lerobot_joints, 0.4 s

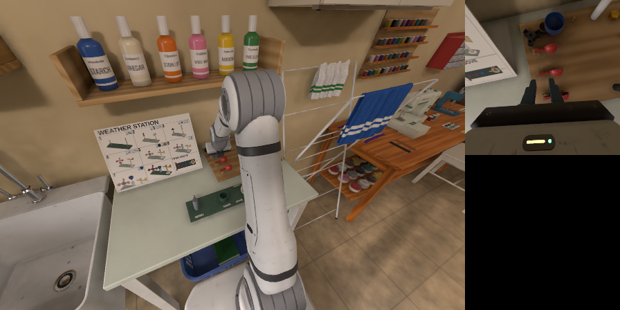R joints 4 24 112 -1 17 1, 640 -44 100, 45 -4 -89, -7 -100 0, 25. Torso joints 500. Base. Camera 3 120 660, 71 -27 -65, -36 -93 0
{"j1.pos": 4.2, "j2.pos": 24.1, "j3.pos": 112.0, "j4.pos": -0.8, "j5.pos": 17.3, "j6.pos": 0.6, "grip.pos": 23, "t1.pos": 499.8, "forward.pos": 0.0, "left.pos": 0.0, "turn_left.pos": 0.0}

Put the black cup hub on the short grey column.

{"j1.pos": 6.4, "j2.pos": 33.5, "j3.pos": 95.0, "j4.pos": 18.2, "j5.pos": 32.0, "j6.pos": -39.3, "grip.pos": 23, "t1.pos": 499.7, "forward.pos": 0.1, "left.pos": 0.0, "turn_left.pos": 0.0}
